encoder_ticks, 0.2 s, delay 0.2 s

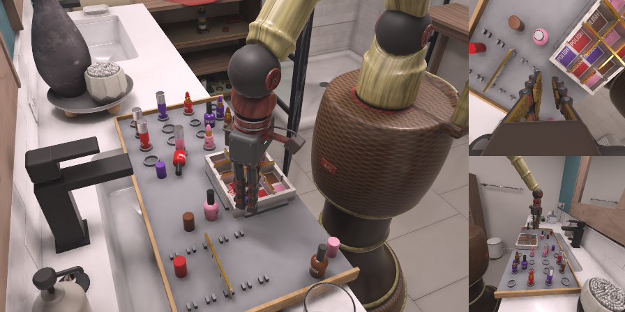R joints -14 16 24 97 0 42 71, 567 135 103, 0 0 -100, -84 -55 0, 20. Torso joints 247. Base. Camera 874 585 648, -40 -67 -63, -86 52 0
1888,2235,2320,3157,2048,2527,2854,20,247,0,0,2048

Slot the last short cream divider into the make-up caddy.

1859,2305,2298,3071,2046,2561,3078,20,247,0,0,2048
